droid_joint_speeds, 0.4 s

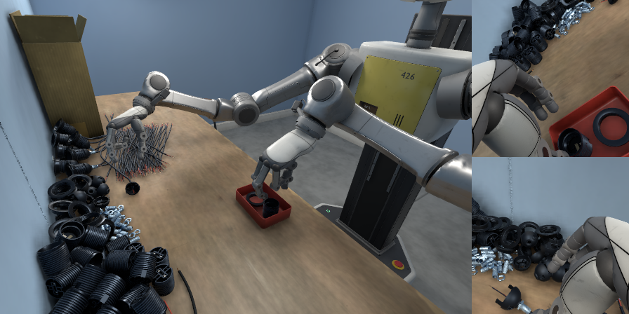R joints 53 26 16 50 -133 68 172, 858 -269 84, 14 51 -85, 99 2 17, 32, tips 13 17 134, 17 84 136, 7 47 80, -11 43 71. L joints 70 42 -66 126 45 -97 90, 597 47 93, 0 0 -100, -100 2 0, 48, tips 13 -19 134, 25 -83 135, 6 -82 135, -11 -43 71. Torso joints 547. Camera 934 392 455, -47 -72 -51, -85 53 4

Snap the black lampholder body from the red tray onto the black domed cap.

[0.21, -0.43, 1.12, -0.16, -0.99, 0.26, -0.03, 0.69, 0.000, 0.000, 0.000, 0.000, 0.000, 0.000, 0.000, 0.000, 0.000, 0.000, 0.000, 0.000, 0.00, 0.00, 0.00, 0.00, 0.00, 0.00, 0.00, 0.54, 0.000, 0.000, 0.000, 0.000, 0.000, 0.000, 0.000, 0.000, 0.000, 0.000, 0.000, 0.000, -0.002]
